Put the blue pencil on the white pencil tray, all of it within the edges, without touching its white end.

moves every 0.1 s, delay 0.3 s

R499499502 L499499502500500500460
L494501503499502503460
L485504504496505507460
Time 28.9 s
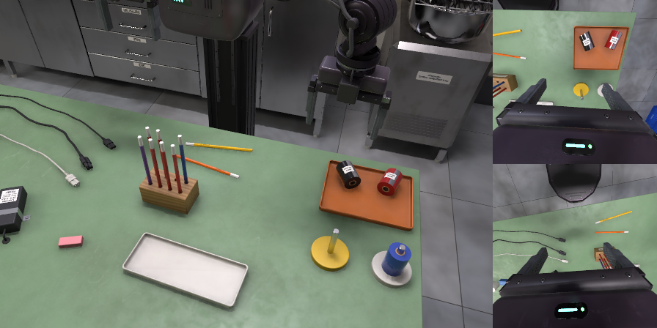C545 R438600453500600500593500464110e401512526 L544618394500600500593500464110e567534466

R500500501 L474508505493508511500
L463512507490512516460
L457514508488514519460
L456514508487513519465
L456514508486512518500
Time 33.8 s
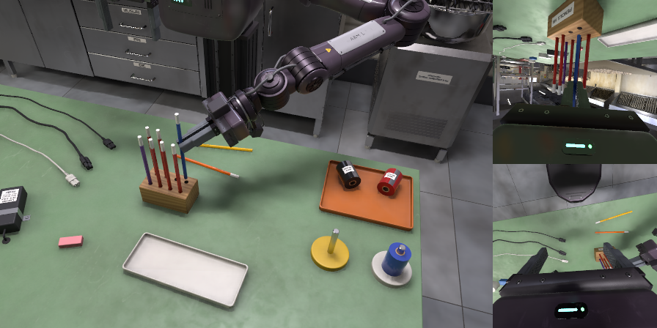C545 R437600453500600500593500464110e401513526 L466631397416536460543500410006e588596466

L505498501498500494500
L512496500496500488500
L519495494494500481500
L523496486493500476500
L520500477494500473500
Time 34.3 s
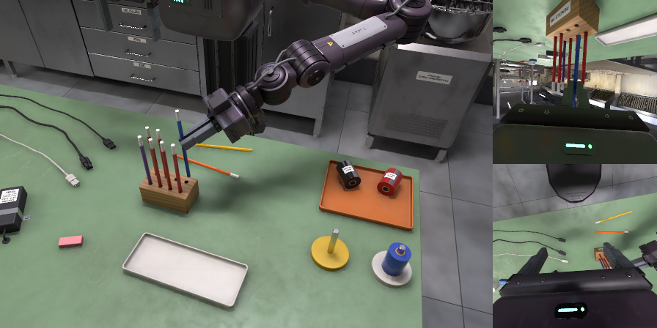C545 R438601453500600500593500464110e401513526 L468630397418540459543496410006e588595466

L515505471495501472500
L509510468496503472500
L505513467497504472500
L501516468498505472500e451497457
L497518469499506472500e453482461
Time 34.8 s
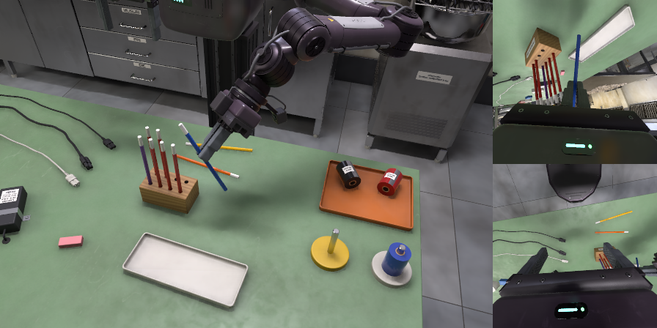C545 R438600453500600500593500464110e401513526 L479631385443568454532468411006e582599457

L495521469500506472500e449473464
L493523469501506473500e444474469
L491525470502506473500e435478474
L489528473503507474500
L489526480503506478500
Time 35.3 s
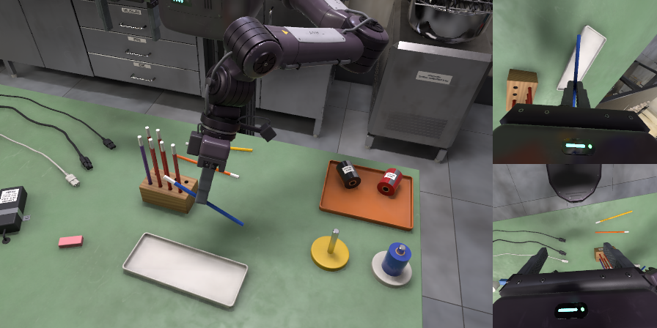C545 R437600453500600500593500464110e401513526 L479640368475587458505458410006e556595435

L489522487503505483500
L490521490503504485500
L490519492503504487500
L491514495502503490500
L489505491499503493500e449504515
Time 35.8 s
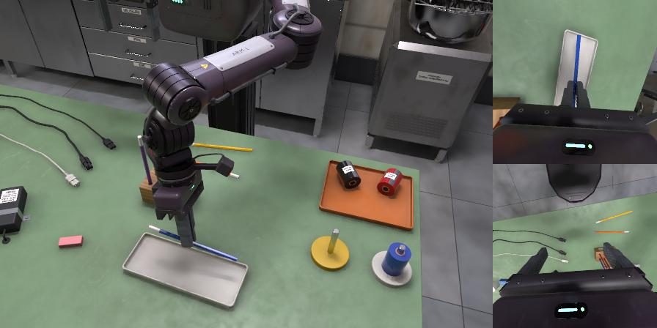C545 R437601453500600500593500464110e401513526 L474654355510593465478468408006e522588427

L492505494500503494500e452504518
L501513506503501494500e467504514
L504510509e486503507
Le497502502
L501498503500500500500e498500501
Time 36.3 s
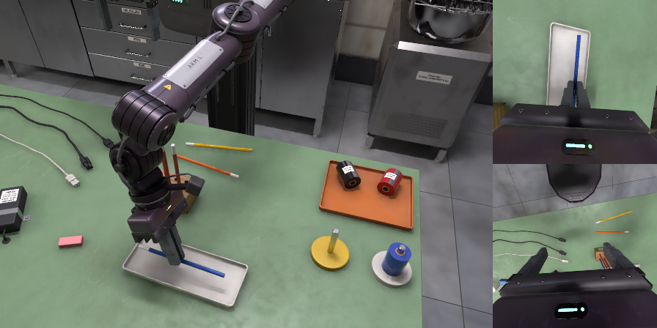C545 R437600453500600500593500464110e401512526 L468661349524591467467476409006e494589433

L502499504
hold
hold
hold
hold
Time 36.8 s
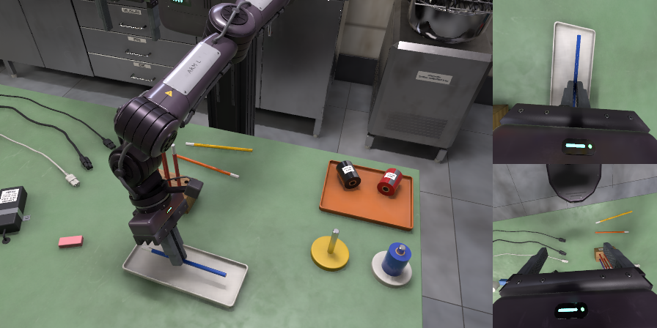C545 R437600453500600500593500464110e401512526 L469664351527591469466479408006e491589434

L501506503e499504501
L501513503e503510500
L502512504e504510499
L502506503500500500510e503506499
Le500502500
hold
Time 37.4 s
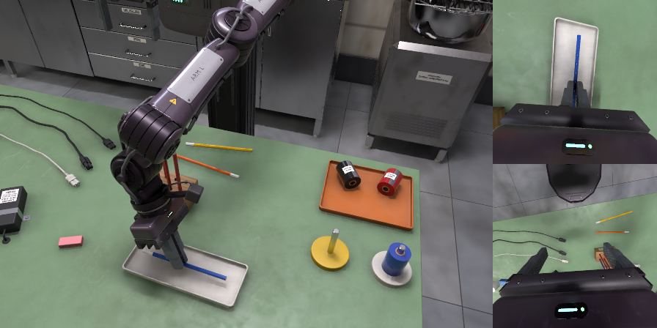C545 R437601453500600500593500464110e401512526 L469667351527591469466479408006e492592434

hold
hold
hold
L501497503
L501487503
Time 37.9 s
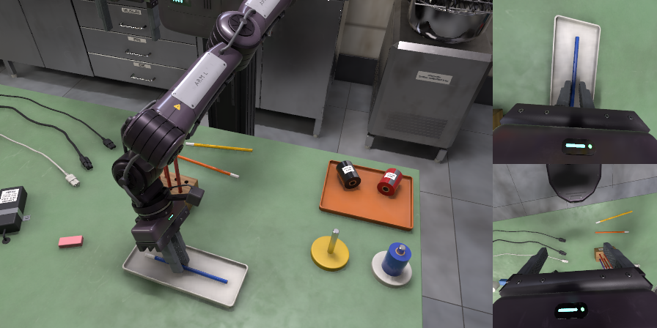C545 R437600453500600500593500464110e401512526 L469668351527591469466479408016e493593434

L500475504500500501520e507493496
L498462507e510490495
L497456509500500500500e502484498
L497463508
L496475507e496491502
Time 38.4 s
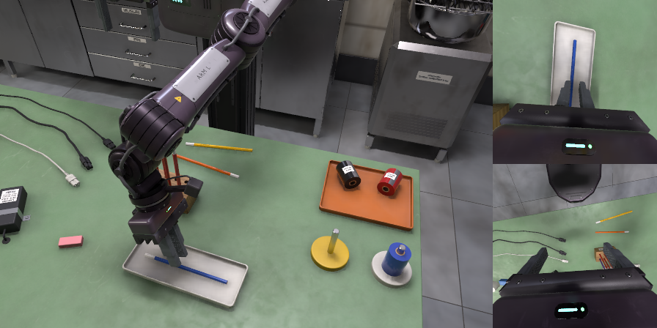C545 R437600453500600500593500464110e401512526 L469663351527591469466479408016e495591433

L497480506e502504499
L499481504e505513499
L501481504e503515499
L502486504e500510501
hold
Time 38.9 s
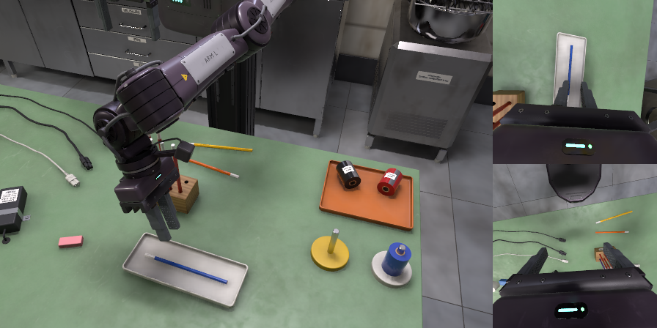C545 R437601453500600500593500464110e401512526 L466644354526591469466479408030e497587431

hold
hold
hold
hold
hold
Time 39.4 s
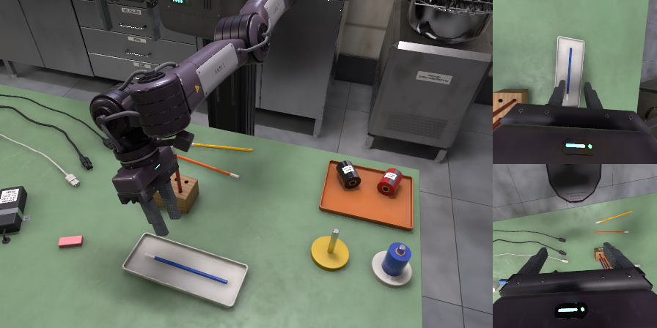C545 R437600453500600500593500464110e401513526 L467640354527591470466479408036e498591431

hold
hold
hold
hold
hold
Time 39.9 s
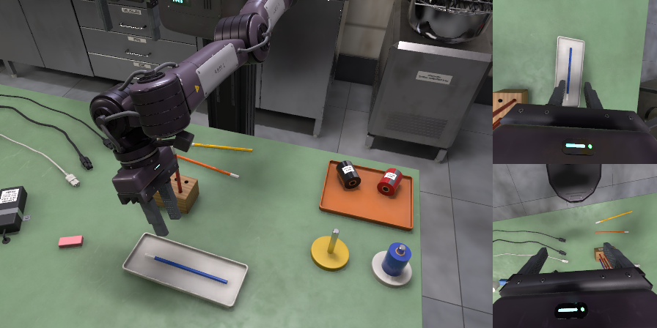C545 R437600453500600500593500464110e401513526 L466640354527591469466479408036e498591431

hold
hold
hold
hold
hold
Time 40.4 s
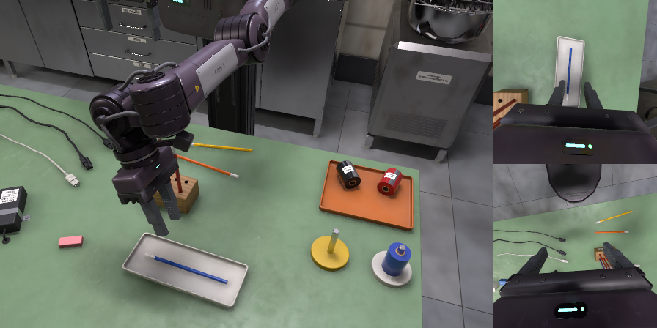C545 R437600453500600500593500464110e401513526 L466640354527591469466479408036e498591431

done
